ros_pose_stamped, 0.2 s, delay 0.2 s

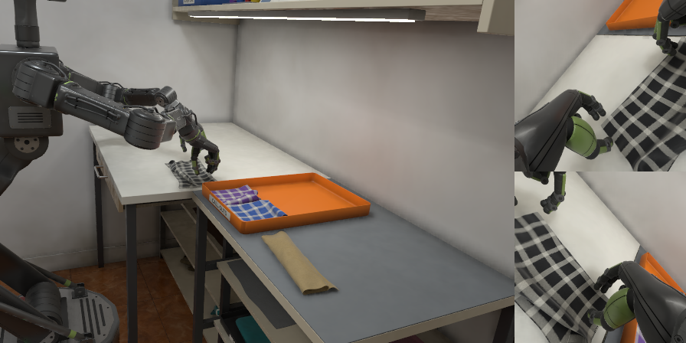R 542 -126 843, 2 -2 -100, 97 25 1, 34, tips 15 20 124, 23 68 125, 6 70 125, -10 40 65, -21 39 59. L 563 93 860, 0 1 -100, -95 31 0, 38, tips 15 -20 124, 24 -73 125, 6 -73 125, -10 -40 66, -22 -39 59. Base. Camera 68 -1512 1318, 42 86 -30, 91 -42 7
right_pose: {position: {x: 0.5416, y: -0.1259, z: 0.8431}, orientation: {x: 0.612, y: 0.790, z: -0.001, w: 0.013}}
right_gripper: {position: 0.0343}
right_thumb: {thumb_x: 0.0153, thumb_y: 0.0198, thumb_z: 0.1241}
right_index: {index_x: 0.0234, index_y: 0.0680, index_z: 0.1254}
right_middle: {middle_x: 0.0063, middle_y: 0.0702, middle_z: 0.1248}
right_ring: {ring_x: -0.0097, ring_y: 0.0401, ring_z: 0.0652}
right_little: {little_x: -0.0214, little_y: 0.0394, little_z: 0.0587}
left_pose: {position: {x: 0.5629, y: 0.0926, z: 0.8599}, orientation: {x: -0.589, y: 0.808, z: 0.004, w: 0.002}}
left_gripper: {position: 0.0385}
left_thumb: {thumb_x: 0.0153, thumb_y: -0.0198, thumb_z: 0.1243}
left_index: {index_x: 0.0236, index_y: -0.0731, index_z: 0.1254}
left_middle: {middle_x: 0.0062, middle_y: -0.0734, middle_z: 0.1250}
left_ring: {ring_x: -0.0095, ring_y: -0.0401, ring_z: 0.0660}
left_little: {little_x: -0.0215, little_y: -0.0391, little_z: 0.0595}
base: {forward: 0.0000, left: 0.0000, turn_left: 0.000}

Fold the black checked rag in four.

right_pose: {position: {x: 0.5648, y: -0.1405, z: 0.8504}, orientation: {x: 0.698, y: 0.716, z: 0.000, w: 0.013}}
right_gripper: {position: 0.0375}
right_thumb: {thumb_x: 0.0153, thumb_y: 0.0208, thumb_z: 0.1240}
right_index: {index_x: 0.0234, index_y: 0.0732, index_z: 0.1253}
right_middle: {middle_x: 0.0063, middle_y: 0.0736, middle_z: 0.1247}
right_ring: {ring_x: -0.0097, ring_y: 0.0401, ring_z: 0.0665}
right_little: {little_x: -0.0211, little_y: 0.0391, little_z: 0.0586}
left_pose: {position: {x: 0.5887, y: 0.0851, z: 0.8509}, orientation: {x: -0.650, y: 0.760, z: -0.002, w: 0.005}}
left_gripper: {position: 0.0388}
left_thumb: {thumb_x: 0.0154, thumb_y: -0.0195, thumb_z: 0.1242}
left_index: {index_x: 0.0236, index_y: -0.0737, index_z: 0.1255}
left_middle: {middle_x: 0.0063, middle_y: -0.0734, middle_z: 0.1251}
left_ring: {ring_x: -0.0095, ring_y: -0.0402, ring_z: 0.0657}
left_little: {little_x: -0.0211, little_y: -0.0391, little_z: 0.0599}
base: {forward: -0.0001, left: -0.0001, turn_left: 0.000}
